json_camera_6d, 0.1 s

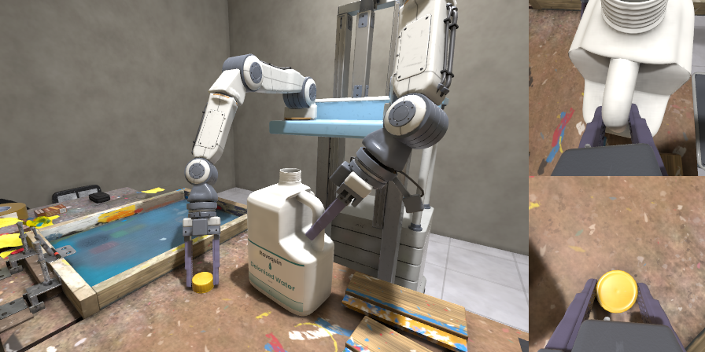R -138 233 567, 5 98 -18, -99 4 -10, 46. L 97 101 479, -50 73 46, 46 -22 86, 24. Camera 381, -1 -97 -25
{"right": {"position": [-0.138, 0.233, 0.567], "rotation": [0.088, -0.185, -0.979, -0.995, 0.038, -0.096], "gripper": 0.046}, "left": {"position": [0.097, 0.101, 0.479], "rotation": [-0.733, -0.640, 0.228, 0.462, -0.224, 0.858], "gripper": 0.024}}

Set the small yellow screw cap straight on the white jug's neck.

{"right": {"position": [-0.138, 0.226, 0.565], "rotation": [0.088, -0.185, -0.979, -0.995, 0.037, -0.096], "gripper": 0.041}, "left": {"position": [0.097, 0.101, 0.479], "rotation": [-0.733, -0.640, 0.228, 0.462, -0.224, 0.858], "gripper": 0.022}}
